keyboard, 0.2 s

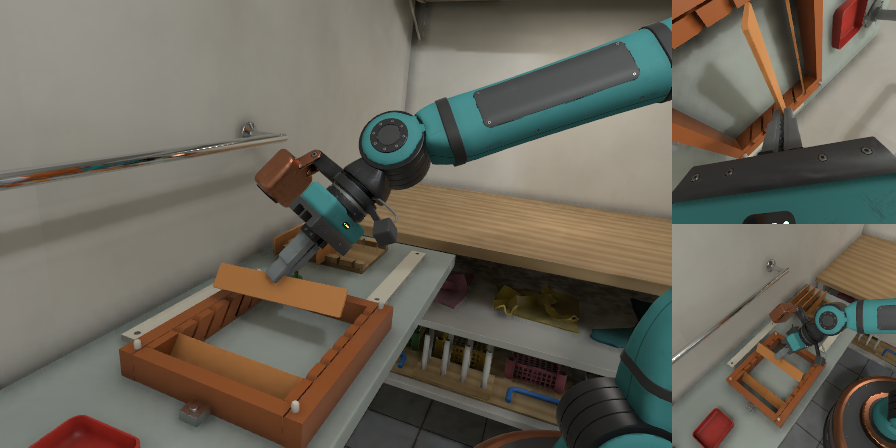R -62 245 545, -65 72 -22, -41 -59 -70, 3. Camera 345, 2 30 95, 100 -6 0

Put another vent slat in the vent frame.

> a5 f14 s11 q1 x3
